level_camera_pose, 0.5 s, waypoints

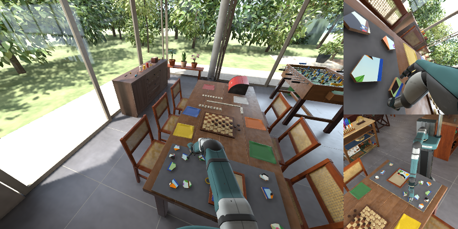R 186 953 702, 27 95 13, -36 -2 93, 42, tips 15 8 124, 15 85 126, 7 44 74. Base. Camera 1744, 0 61 79, 100 0 0
R546738426527595513464498593042t500500500i500500500m500500500 B500500500

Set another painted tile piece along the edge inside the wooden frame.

R545730425520598507475498597041
